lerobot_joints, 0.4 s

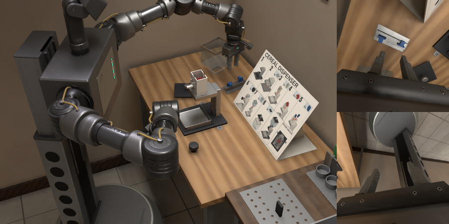R joints 95 32 -99 135 -59 21 49, 281 -115 184, -45 28 -85, -52 -85 0, 68. L joints 102 45 -129 59 -67 24 -115, 587 538 130, 1 -2 -100, -65 -76 1, 38. Torso joints 672. Base. Camera 597 -1283 1342, -14 76 -64, 99 14 -5
{"right_j1.pos": 95.4, "right_j2.pos": 31.6, "right_j3.pos": -99.4, "right_j4.pos": 135.3, "right_j5.pos": -58.7, "right_j6.pos": 21.0, "right_j7.pos": 48.7, "right_grip.pos": 62, "left_j1.pos": 102.4, "left_j2.pos": 44.8, "left_j3.pos": -129.2, "left_j4.pos": 58.8, "left_j5.pos": -67.1, "left_j6.pos": 23.9, "left_j7.pos": -114.8, "left_grip.pos": 34, "t1.pos": 672.0, "forward.pos": 0.0, "left.pos": 0.0, "turn_left.pos": 0.0}

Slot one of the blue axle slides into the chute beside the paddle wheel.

{"right_j1.pos": 95.6, "right_j2.pos": 31.7, "right_j3.pos": -99.2, "right_j4.pos": 135.5, "right_j5.pos": -58.6, "right_j6.pos": 21.2, "right_j7.pos": 49.0, "right_grip.pos": 62, "left_j1.pos": 92.2, "left_j2.pos": 35.0, "left_j3.pos": -136.8, "left_j4.pos": 33.7, "left_j5.pos": -61.4, "left_j6.pos": 38.6, "left_j7.pos": -134.0, "left_grip.pos": 34, "t1.pos": 670.3, "forward.pos": -0.2, "left.pos": 0.0, "turn_left.pos": 0.0}
